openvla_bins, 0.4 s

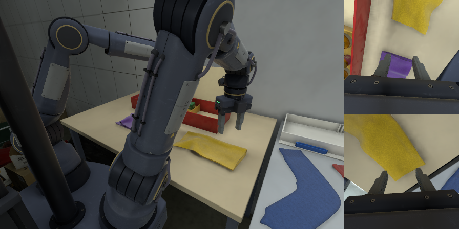R 204 48 609, 2 90 44, 95 -15 26, 61. L -11 -20 738, 3 90 43, -35 42 -84, 46. Base. Camera 433, -3 -90 -44

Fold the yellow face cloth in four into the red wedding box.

117 132 137 129 168 148 140 128 128 128 128 128 128 107 128 128 128
